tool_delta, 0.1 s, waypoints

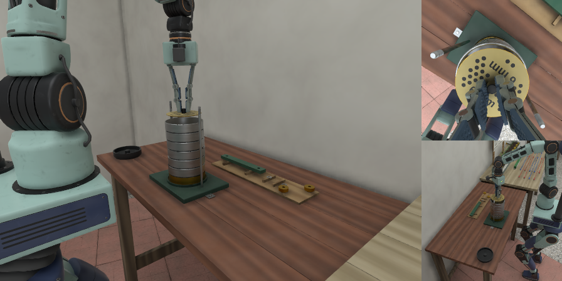R -86 114 804, 0 100 0, 100 0 -4, 13. Base. Camera 373, -1 27 96, 100 2 0

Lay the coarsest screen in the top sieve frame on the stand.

R500500504500500501487 B499500500
